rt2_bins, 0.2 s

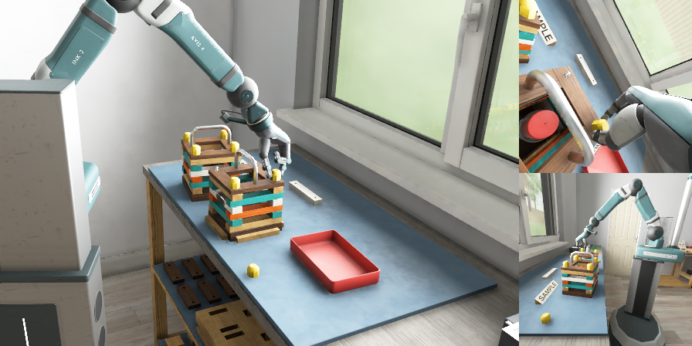R 220 -532 177, -24 -4 -97, 58 -81 -11, 11, tips 17 27 124, 15 63 124, 7 44 71. Base. Camera -1079 -396 714, 92 -7 -38, -6 -100 3

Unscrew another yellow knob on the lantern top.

0 127 128 128 139 114 99 218 128 123 129 127 134 129 128 128 128 128 128 128
